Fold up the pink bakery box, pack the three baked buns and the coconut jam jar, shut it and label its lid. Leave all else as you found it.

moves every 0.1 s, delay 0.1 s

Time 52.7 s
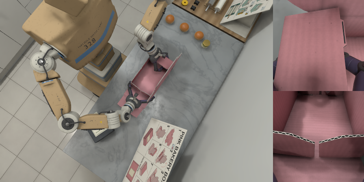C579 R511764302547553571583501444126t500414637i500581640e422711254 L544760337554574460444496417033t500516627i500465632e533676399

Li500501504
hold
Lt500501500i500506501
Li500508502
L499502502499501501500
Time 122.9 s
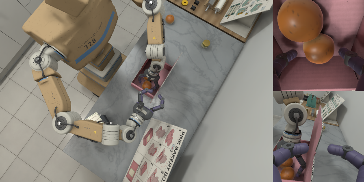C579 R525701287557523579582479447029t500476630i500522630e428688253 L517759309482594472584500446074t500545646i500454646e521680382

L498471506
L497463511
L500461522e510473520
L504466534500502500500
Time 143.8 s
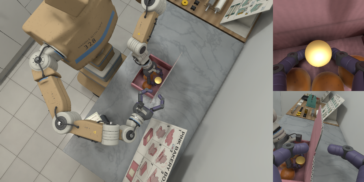C579 R525701287557523579582479447029t500476630i500522630e428688253 L534759316547579461436500423044t500532646i500471647e520674384

Lt500508499i500489499
Lt500496501i500504500
Lt500491501i500511501
Lt500492501
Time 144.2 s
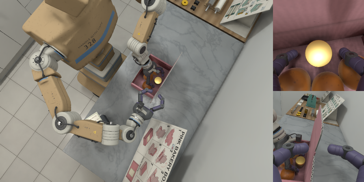C579 R525701287557523579582479447029t500476630i500522630e428688253 L534759316547579461436500423069t500543645i500457646e520674384

Li500505500
hold
hold
R504498507t500507500i500496500 L499491502t500502493i500498493
R509498513500499500500 L497483503
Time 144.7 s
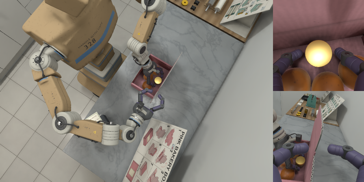C579 R525701287557523579582479447029t500476630i500522630e428688253 L534759316547579461436500423057t500537646i500464647e520674384

R513498520i500496500 L491478509t500502493i500498493
R515499525500499500500i500496501 L485476516t500498500i500504499
R514499524500499500500t500501500i500496500 L476481525500498501500t500501500i500499499
R511499521t500502500i500495500 L469488531501497502500t500497502i500506499e490479501
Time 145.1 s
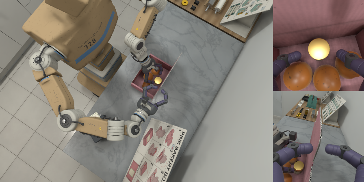C579 R530700293556523580583479448018t500483630i500518630e433688256 L531751319547579460435500424058t500538639i500463639e520668386

R506499513t500503500i500495500 L468495532504494505500t500491499i500514496e484478497
Rt500504500i500495500 L471501530506491507500t500500499i500499500e482482495
R499499502499500499500t500504500i500495500 L479507522506491507500t500504498i500493500e486490495
R499499502499500498500t500504500i500495500 L488510514505492506500i500490501e493499495
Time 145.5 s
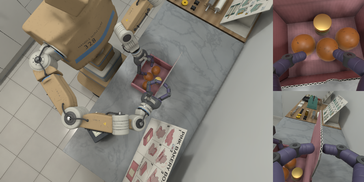C579 R534701299555523580583479448010t500486630i500512631e437689258 L519749331545583466441499419044t500533639i500472638e515659386

R500498502t500504500i500495500 L496508507e498503496
R499499502499500499500t500504500i500495500 L499504503
R497499503498500496500t500499499i500499499 L500501502
R495499504496500491500t500503497i500493495
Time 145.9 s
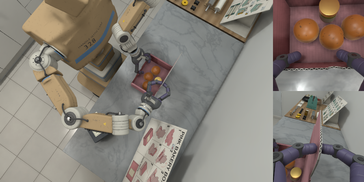C579 R534701298556523580583477449000t500491630i500508631e437689258 L516753334543586473447500415059t500539638i500463639e512659384

R489500508491499481500t500508494i500486490
R484502511485498470500t500512492i500482487e473520486
R481505512483497463500e471523487 L499499501
R480508513482495460500t500512492i500481487e475523491
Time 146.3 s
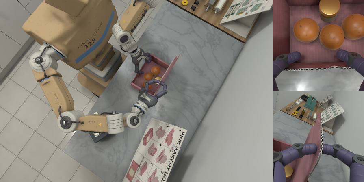C579 R530701301560518578574451454001t500490630i500507630e429694254 L516753334543586473447500415060t500539638i500462639e513659384

R482511512482494460500e483520495
R484514511481493461500i500480485
R486517509480491461500
R489519508479490462500
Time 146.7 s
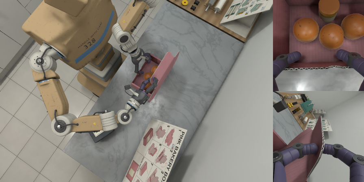C579 R523704305560504580536409478001t500491630i500508631e420702251 L516753334543586473447500415060t500539638i500462639e513659384

R492520506478490462500
R494521504477490463500
R499523502475490463500
R503522499475490466500
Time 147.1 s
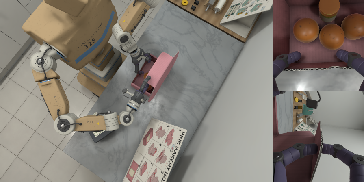C579 R519712308550500587485402509000t500492629i500508631e422704252 L516753334543586473447500415060t500539638i500462639e513659384

R505519498477492470500t500509494i500480484
R506514497482495477500
R503508498489497487500
hold
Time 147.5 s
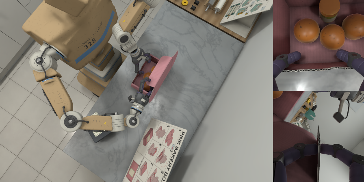C579 R520720307541508591444424533000t500493628i500507631e429700254 L516753334543586473447500415060t500539638i500462639e513659384

hold
hold
R501497500504501507500t500504498i500489494 L499500501500499500500t500492495i500512492
R501493500510502516500t500499500i500499500 L500501500t500487492
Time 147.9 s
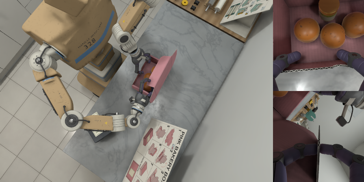C579 R520721307541510591441427534000t500493628i500507631e430700255 L516753334543586473448500415060t500539638i500462639e513659384

R500488501517503526500t500498500i500502500 L500502499500498500500i500510494
R499484501522505533500t500496500i500504500 L499501498500497500500i500507498
R500481501524507538500t500489500i500511499 L497496500500497500500i500506499
R502480500523508539500t500479501i500523498e490506497 L495490502500498500500t500499500i500506500
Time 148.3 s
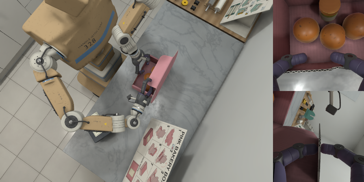C579 R521717306543504590470406518004t500491629i500510631e429703255 L516754333544587475451500413035t500527630i500475631e512660383

R503479499522509539500i500524497e490502496 L494482506499498501500t500498500i500505500
R503479496520510538500i500520498e491498495 L496477511497497502500t500491500i500505500
R497485486514508529500i500504500 L505475519492494506500t500494500e517479529
R490490476509505520500i500496501 L515475527488490510500t500496500
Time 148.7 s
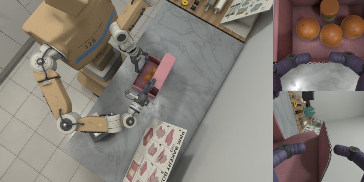C579 R523709304553502585524404488047t500470630i500534629e424704253 L514748335543587475454498411025t500523630i500481631e511656385

R485495468506503516500 L526477532484486517500t500498500
R485499463504503518500i500496501 L533480533482482522500t500497500i500501500
R487502461504504525500 L536482532481478527500t500498498i500506497
R490504462506506531500 L534484529482475530500t500500499i500501500
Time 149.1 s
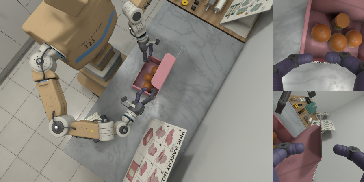C579 R518708291557509582548416475045t500469630i500531630e418700250 L523738346530588463475470408018t500518630i500484631e529652411

R497508466508509534500 L530487524484474533500t500499500
R503511468509512534500 L527488520484473537500
R511515474510515532500 L526490517485473539500t500499501
R517518479510518529500 L524491515486474539500i500499500
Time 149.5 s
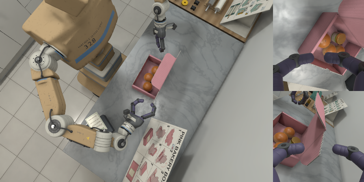C579 R516712276559526577576450459044t500469630i500530631e420691250 L536733356505585448529449419015t500516630i500485630e540665446

R522521482509520526500 L524491514486474539500e496530540
R523520486508520521500 L523491513487474538500
R518514491506516515500 L524491508488478534500
R510509495503510509500 L525491502488482530500
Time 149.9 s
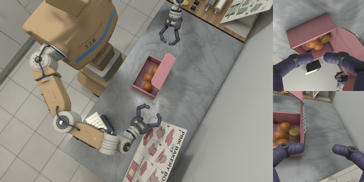C579 R525721267565539565574487434044t500469630i500530631e429689253 L546729361483570430580468449015t500516630i500484630e538677464

R504504498501505504500 L527492494489488524500
L528493487491493518500
L530492477492499510500
L530493472493503504500
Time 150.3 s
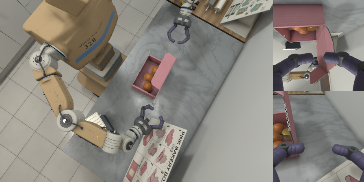C579 R529723266568543560568495427044t500469630i500530631e431690255 L557726359475551417595494468015t500516630i500484630e539685464

L525494475495504501500
L517495481496503500500
R497498502 L508496490498502499500
L501498497
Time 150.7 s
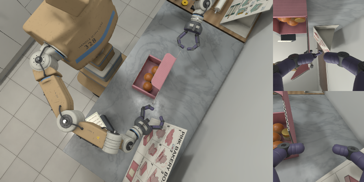C579 R529723265568543560568495427044t500469630i500530631e431690255 L568723349469543415593496464015t500516630i500484630e544686449

hold
hold
hold
hold
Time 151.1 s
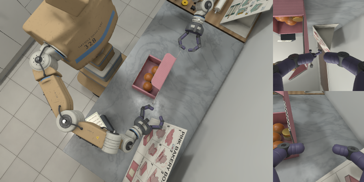C579 R528723265568543560568495427044t500469630i500530631e431690254 L569723348469543415593495463015t500516630i500484630e544686447

L499498500
L498498499
hold
L498499500
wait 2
R503499508501501501500 L496499493500499501500
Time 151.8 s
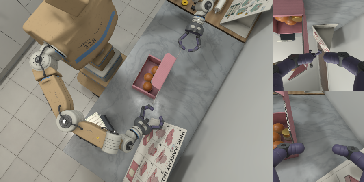C579 R528723265568543560568495427044t500469630i500530631e431690254 L569723347469543415593495463015t500516630i500484630e544686447

R508499514502501501500 L493499486500499502500
R509500516502501501500 L490499486501499502500
R506499514 L488499491
R502499510t500500501 L485499496
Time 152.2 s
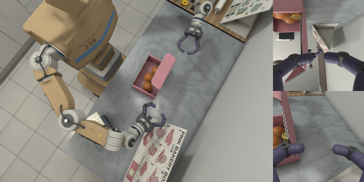C579 R532724269568542560567497426044t500470629i500530631e433691255 L567723343469543415593497464015t500516630i500484630e544686445

L481498497
Rt500495503 L477498496i500493506
Rt500494504 L474498493i500491508
Rt500493504 L471498491i500489510
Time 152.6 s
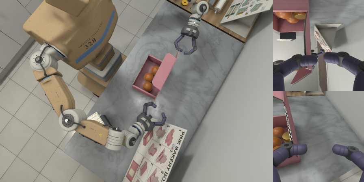C579 R531724270567542561568498426040t500474627i500530631e433691256 L562724344469543415593498464009t500516630i500490624e544687449

Rt500494504 L473501491i500493506e501501502
L475499489i500496503e501499498
L478498486i500498501
Rt500498500 L484498487i500499501
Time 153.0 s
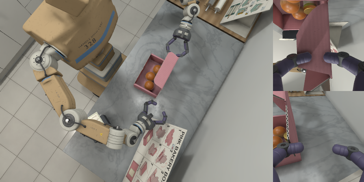C579 R533724271568542560567498426046t500468632i500530631e433692256 L551724340469543415593498464019t500516630i500481633e544687451

Rt500499500 L489499491i500499500
L493499494t500501501i500501499
Rt500498501 L495498496i500502498
R501498505 L496498497t500502503i500503498
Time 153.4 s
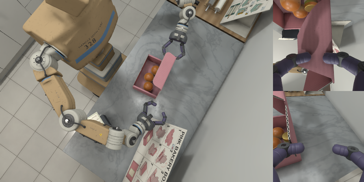C579 R532724270568542560567498426044t500469630i500530631e433692256 L547724336469543415594498465018t500515628i500480633e544688449

Lt500503503i500503498
Lt500502502i500505497
Lt500502503i500501499
R502498505 L496498498500501500500t500502503
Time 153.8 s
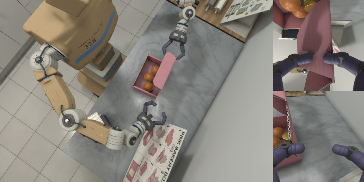C579 R532724270567542561568498426044t500470630i500530631e433692256 L547724336470543415594498465014t500515628i500485630e544688449

R505499504500504500500 L495498500500498501500t500503504
R508499505501506501500 L495498502500495501500t500503504
R503499508501506501500t500496502 L495498501500496501500t500503504
R495499511 Lt500503504
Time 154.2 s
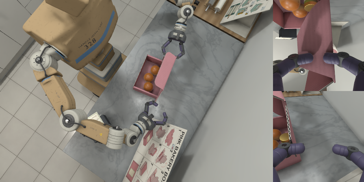C579 R534724271569543558564499424043t500470629i500530631e433692256 L547724337474543414596499471015t500516629i500484630e543688452

R489499515e482510491 Lt500503504
R488498519t500495503e483509492 Lt500503504
R488499525500497500500
R489500527500493500500 Lt500502503
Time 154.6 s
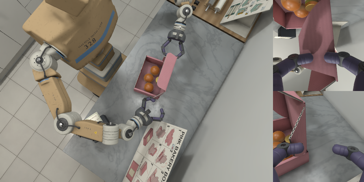C579 R530723276570543557563499423046t500468631i500530631e426696252 L546723337474542413596500471017t500517631i500484630e543688452

R494500527500490500500
R497499524500490500500t500499500
R499498515500493500500t500501500 L499499501t500500501
R499498507 Lt500499500
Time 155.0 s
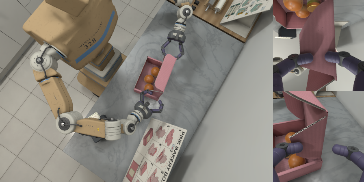C579 R528724286562543566573499432047t500467631i500530631e428697253 L546724337473543414596500470018t500518633i500484630e543689452

Rt500501500 Lt500499499
R498499501t500501499 Lt500499498
R499499500 L499498500500499500500t500505498i500494501
R501499498500500500500 L501498499500495500500t500513499i500483500
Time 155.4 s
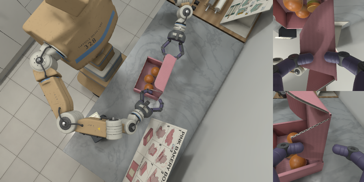C579 R528724287561543567574499433045t500468630i500530631e429696254 L546724337473543414595500470017t500517631i500484630e543688452

R504499497500499500500 L503498499500491500500i500481500
R505499497500498500500t500500501 L504499498500489500500t500508500i500483500
R505498498t500501501 L505499498500490500500i500488500
L504499499500493500500
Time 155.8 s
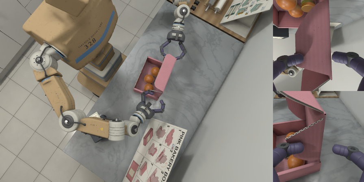C579 R529724285560543568575499434045t500468631i500530631e432694255 L548723336484543411598500482047t500530631i500467630e543689453

R500498503 L503499499t500500499i500496501
R500499505500499500500 L502499498500502500500i500499501
R501499507500496500500 L501499496500506499500i500502501
R506500513499491499500 L500499490500509498500i500504501
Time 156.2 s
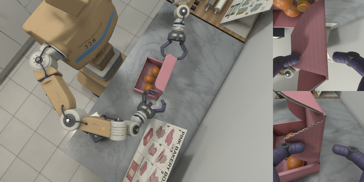C579 R530724286559543569576500436044t500470631i500530631e434693256 L550724335485543411599500484052t500531630i500462630e543689453

R508499519497486496500 L498498486499511495500i500505501
R505496518492484488500t500499501 L494496488497512487500i500506501
R498494513487484480500 L491495494494512478500i500505501
R492493511485484476500t500498501 L488494498493513472500i500505501
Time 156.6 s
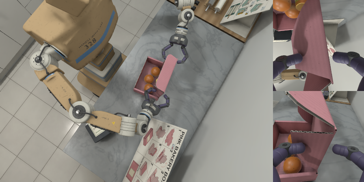C579 R533723292549542576587486452043t500471630i500530631e443688263 L549723331476543413594487468046t500531630i500468630e544688446

R490494510485485475500 L487495499493513471500
R487499512485486475500t500498501 L484499501493513472500
R482504513486486476500 L479503504492513473500e499496505
R477508514486487477500 L475508506493513474500t500499500e500499507
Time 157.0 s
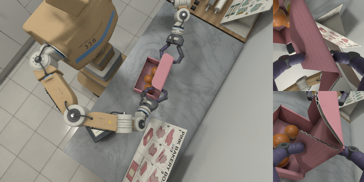C579 R529723296547542577582448478045t500469631i500530631e438688259 L544722331477543413573448456044t500531630i500470631e544686447

R475511514487487477500t500501500i500495499 L473511507493513474500e500502507
R475515514487487476500t500503499i500494498 L473516507493513474500i500501500
R477517513487487477500 L476516507493513474500
R482516511488489480500t500503498i500495499 L481516506494511478500
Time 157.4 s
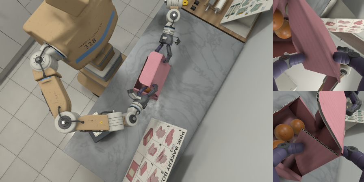C579 R519728301547542578561421505043t500469631i500529630e428692253 L533728334477542412540422452044t500531630i500470631e543686451

R486514508491492485500t500505498i500492499 L485513504495509482500t500499500i500501499
R492507505495495492500t500505498i500492499 L492507502497505490500
hold
R499500502t500502500i500495499
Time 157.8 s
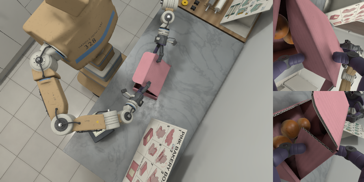C579 R515733304547542578545413520038t500472629i500526630e423695251 L529733335477542412517413454044t500530630i500469631e543689452

R499500501t500501500i500497499
Rt500500501i500498500e502498502 L499498501t500503502i500497504
R496498497501502502500t500499500i500499500 L499498503500500499500t500507509i500489515
R492495492503503504500i500501500 L500499506500501498500t500512514i500487516
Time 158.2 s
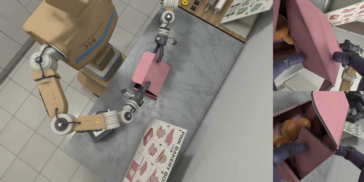C579 R515733304547542578545413520038t500473629i500526630e423695251 L529733335477542412517413454048t500532631i500467633e543689452

R487491487506506509500t500497500i500503499 L500499510500502497500i500488513
R483487484509509515500t500497501i500503500 L501498512500502497500i500494506
R481482487514514524500t500497501i500502500 L501499513500502497500
R481479492519517531500t500499500i500502500 L501499512501503497500t500497498i500494500
